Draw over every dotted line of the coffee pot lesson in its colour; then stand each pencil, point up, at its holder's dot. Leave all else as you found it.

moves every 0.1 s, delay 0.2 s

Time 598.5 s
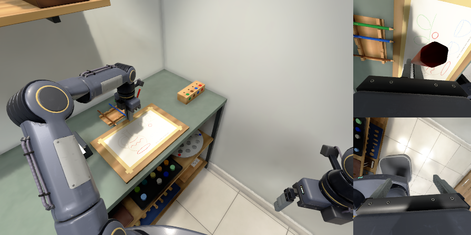C545 R581618282500600500598500479110e583545205 L446639387490599495580505440006e429558318

L486497507494515507500
L482498509493518509500
L478498511493519510500
L477498513494520511500
L477498515495520512500
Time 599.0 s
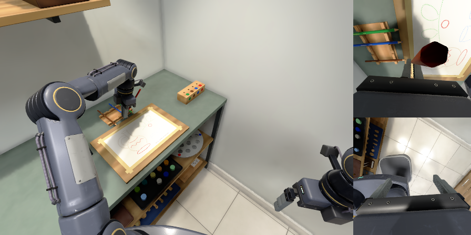C545 R581618282500600500598500479110e583545205 L438638391477597488561505421006e431563323

L475499516495520512500
L475500516496520512500
L474500518498521513500
L475500518499520513500
L474501518499521513500
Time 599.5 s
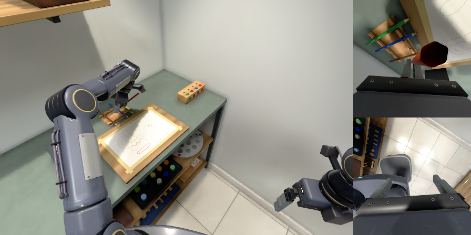C545 R581618282500600500598500479110e583545205 L425638400452588493526506403006e436569329

L476502518500521512500
L477502517502520512500
L478503517503520513500e492498496
L481504517504520513500
L483504516504520512500
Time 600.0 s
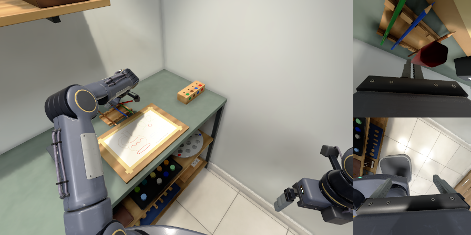C545 R581618282500600500598500479110e583545205 L411639410434574515485507401006e435569329

L485505514505520511500
L488505512506520511500
L493505509506518509500
L496505506506515507500
L498505504504510505500
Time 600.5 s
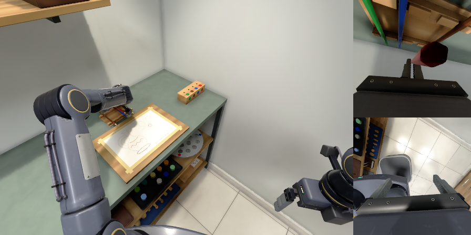C545 R581618282500600500598500479110e583545205 L403642419431555547448508415006e432567327

L498505502502505503500
L499503500501502501500
L500501499501501500500
hold
hold
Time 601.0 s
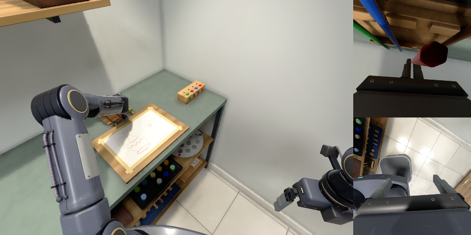C545 R581618282500600500598500479110e583545205 L402645421435548559437509423006e431567326

L500506499
L499513499
L499514499
L500510499
L501506499
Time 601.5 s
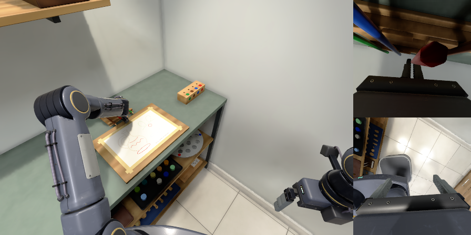C545 R581618282500600500598500479110e583545205 L402649421435548559437509423006e431568327

L501504499500500500510
hold
hold
hold
hold
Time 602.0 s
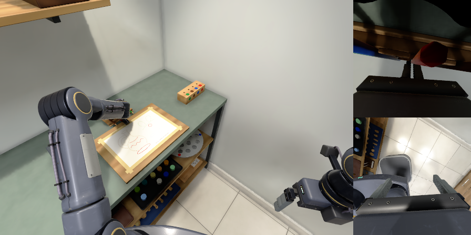C545 R581618282500600500598500479110e583545205 L402652421435548559437509423006e431570329

hold
hold
hold
L500490499
L500481499500499500500
L500483498498496499500
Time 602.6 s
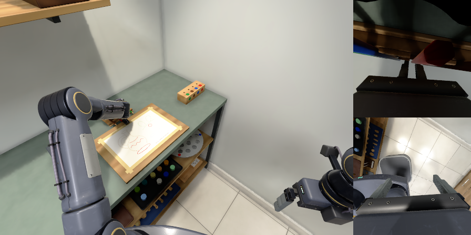C545 R581618282500600500598500479110e583545205 L402651420435548559437509423016e431570329

L499491496496493497500
L499496495494488494500
L499497493493484492500
L501498491492481491500e500513509
L501498490492479490500
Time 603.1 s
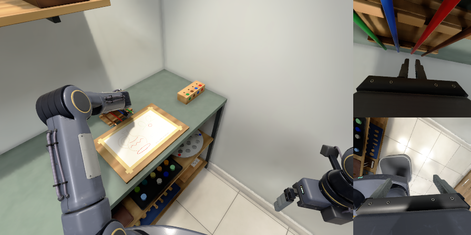C545 R581618282500600500598500479110e583545205 L402645419431556546449507414016e432568328

L501497489492478488500
L503497488493478487500
L504497488495478487500
L505497487496477487500
L505497481497477488500
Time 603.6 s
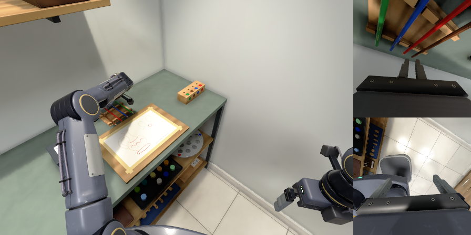C545 R581618282500600500598500479110e583545205 L403644414435575509487501401016e433576333

L507497475497477488500
L508496472499477488500
L509496472500476489500
L509496475500477489500
L509497479501476489500
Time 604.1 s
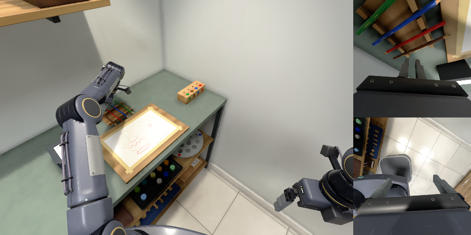C545 R581618282500600500598500479110e583545205 L407643402457588482530495405016e432582336

L509497482502476490500
L509496485502476491500
L508497489502476492500
L507497492502475492500
L507497495503475493500
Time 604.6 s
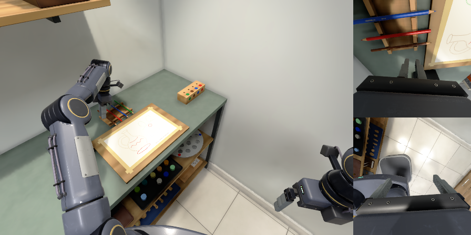C545 R581618282500600500598500479110e583545205 L412641393485594471567488427016e426579332

L505496497503475494500
L505497500503475494500e487502494
L503497502503475494500
L502497504503474495500
L502497505502474496500
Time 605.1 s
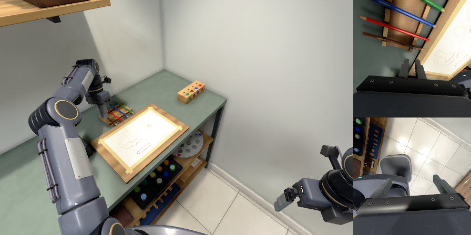C545 R581618282500600500598500479110e583545205 L415640391510596475591481464016e420579329

L502499501502474496500
L503499498502474496500
L504498495502475496500
L504499494501474496500
L504500494501474496500
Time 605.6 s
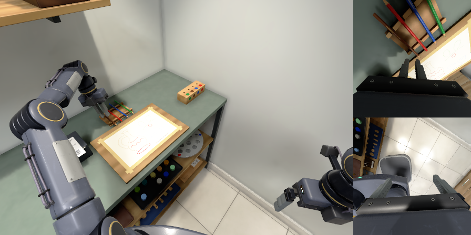C545 R581618282500600500598500479110e583545205 L416640393528595488596474511016e414576324

L504500495501475496500
L503500496501475496500
L503501497502475496500
L502501498502477496500
L502501498501481497500
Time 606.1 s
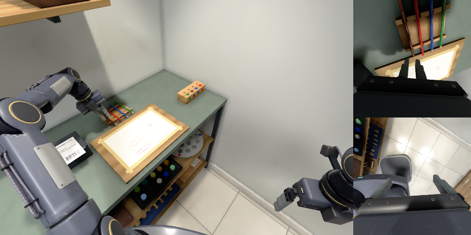C545 R581618282500600500598500479110e583545205 L418640390536593506578467554016e410567313

L501502499501487498500
L501502499501492499500
hold
L500499499500499500500
hold
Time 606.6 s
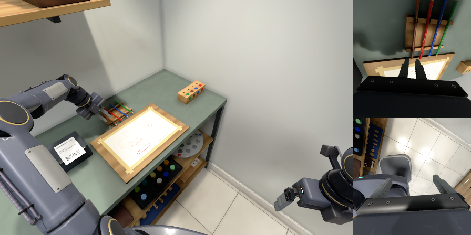C545 R581618282500600500598500479110e583545205 L419642390537591518559462572016e409562307

hold
L504508501e496505502
L508517502
L510523503
L510522504
L507516502
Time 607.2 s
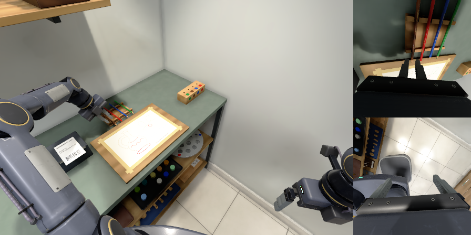C545 R581618282500600500598500479110e583545205 L420646391537591518559463572016e408564308

L504509500
L502502500
hold
hold
L500499499500500500484
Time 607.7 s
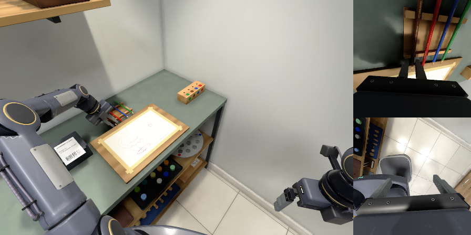C545 R581618282500600500598500479110e583545205 L424653392537591518559463572016e408567311

hold
hold
hold
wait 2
L500492499
L500485498
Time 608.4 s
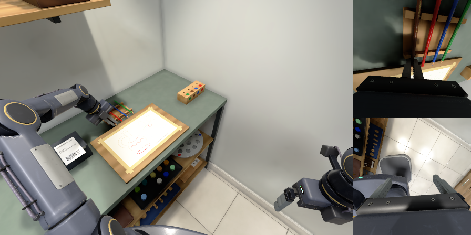C545 R581618282500600500598500479110e583545205 L424653393537591518559463572006e408567311

L502482497499497500500
L504484496498493501500
L509486493497488502500
L513486489495484502500
L521486483494481501500
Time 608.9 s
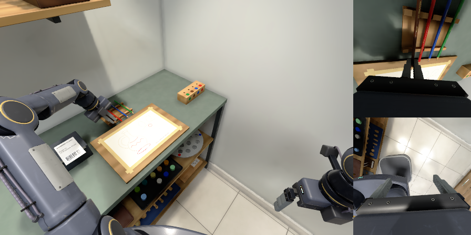C545 R581618282500600500598500479110e583545205 L424647392535592518555464575006e410563309

L528487478493479501500
L533490474493478501500
L536492472493478500500
L538495470493478499500
L540497469493478498500
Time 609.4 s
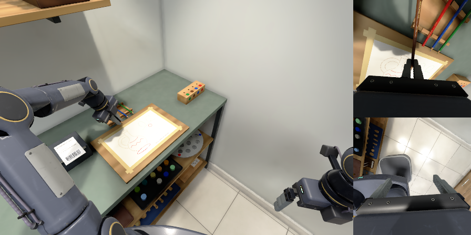C545 R581618282500600500598500479110e583545206 L437641382526595519525475594006e420550301

L540500470493478498500
L539503471493477497500
L534506474493477496500
L530508477494478496500
L524510482494480496500
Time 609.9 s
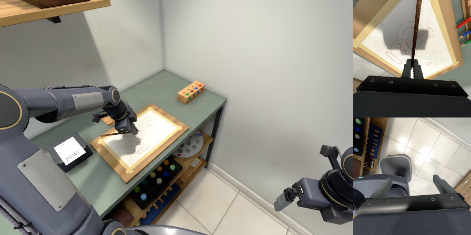C545 R581618282500600500598500479110e583545206 L458640367522596516483487598006e428542293

L517511487495482496500
L510512491497486497500e500502504
L506511495499491497500
L503510497502496494500
L501508499505499491500
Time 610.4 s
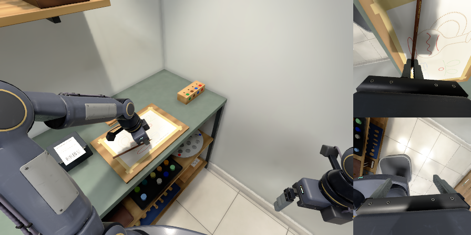C545 R581618282500600500598500479110e583545206 L470646358523596515450498587006e431541293

L500504499507500488500
L500501500508500486500
L500499500509500486500
L501499500509500486500
L501499500509500486500
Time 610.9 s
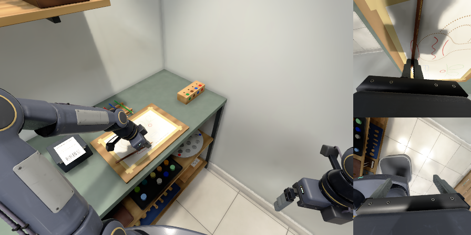C545 R581618282500600500598500479110e583545206 L471650358538589524447500585006e425543292

L501499500509500486500
L500499500509500486500
L500499500509500486500
L501499500509500486500
L501499500510500485500
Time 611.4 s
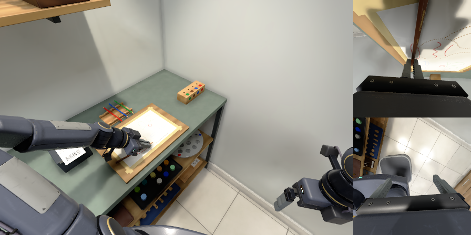C545 R581618282500600500598500479110e583545206 L471649358559572537446500584006e411550289

L500498500509500485500
L500498500509500486500
L501499500508500489500
L500498500506500491500
L500492500
